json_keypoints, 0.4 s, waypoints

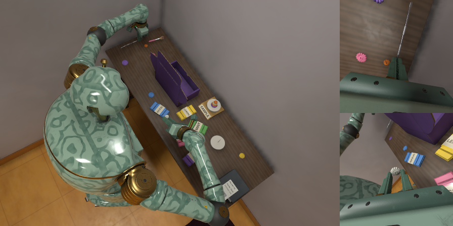R 349 -13 152, -10 87 -49, 73 -27 -62, 23. L 511 561 59, -8 4 -100, 0 100 4, 3. Base. Camera 62 -337 1200, 28 30 -91, 84 -53 8
{"right": {"points": [360.5, -117.4, 210.9, 332.8, -7.6, 165.8, 364.4, -19.1, 139.0]}, "left": {"points": [520.5, 555.7, 178.6, 510.8, 571.9, 59.6, 510.8, 549.2, 58.6]}, "base": [0.0, 0.0, 0.000]}

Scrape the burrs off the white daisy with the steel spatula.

{"right": {"points": [360.3, -117.5, 210.8, 334.5, -8.5, 164.0, 362.1, -18.3, 140.9]}, "left": {"points": [534.3, 570.7, 134.7, 525.4, 587.0, 15.8, 525.5, 567.0, 14.7]}, "base": [0.0, 0.0, -0.001]}
